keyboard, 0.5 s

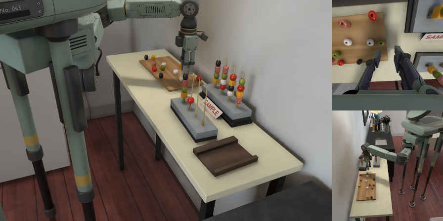R 99 495 1143, 0 100 -1, 35 -1 -94, 34. Base. Camera 598, 2 53 85, 100 -4 0

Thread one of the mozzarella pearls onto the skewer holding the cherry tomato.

> a25 f15 w104
